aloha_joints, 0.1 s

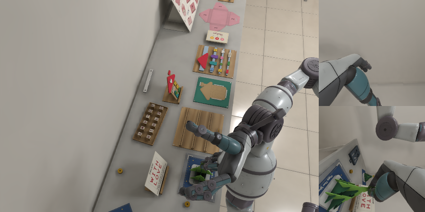R joints 128 41 -93 113 59 -22 -17, 777 87 149, 71 29 -64, -16 95 25, 0, tips 22 49 152, 25 65 155, 9 56 78. L joints 121 13 -24 93 -53 -101 136, 785 331 736, 80 45 39, 36 -89 30, 119, tips 21 14 152, 30 -130 154, 6 -130 154. Torso joints 280. Base. Camera 734 575 1314, 26 -49 -83, -90 -44 -2
[2.105, 0.220, -0.426, 1.625, -0.934, -1.768, 2.370, 1.00, 0.021, 0.014, 0.152, 0.030, -0.130, 0.154, 0.006, -0.130, 0.154, 2.242, 0.715, -1.628, 1.974, 1.036, -0.390, -0.294, 0.00, 0.022, 0.049, 0.152, 0.025, 0.065, 0.155, 0.009, 0.056, 0.078, 0.280, 0.000, 0.000, 0.000]

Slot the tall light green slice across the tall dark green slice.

[2.105, 0.220, -0.426, 1.625, -0.934, -1.768, 2.370, 1.00, 0.021, 0.013, 0.152, 0.030, -0.130, 0.154, 0.006, -0.130, 0.154, 2.231, 0.715, -1.626, 1.974, 1.024, -0.388, -0.291, 0.00, 0.024, 0.061, 0.148, 0.027, 0.053, 0.150, 0.009, 0.056, 0.078, 0.280, 0.000, 0.000, 0.000]
